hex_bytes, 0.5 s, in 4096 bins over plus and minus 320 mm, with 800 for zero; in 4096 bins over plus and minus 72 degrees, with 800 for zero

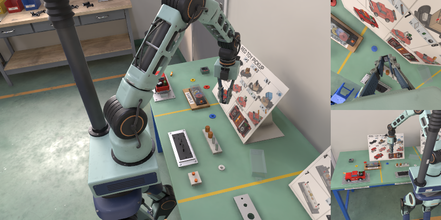R 209 693 903, 1 100 -1, 91 -1 -41, 17. Base. Camera 835, -6 63 77, 100 9 0

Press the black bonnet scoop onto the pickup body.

800800800800800800FFC7ED882800
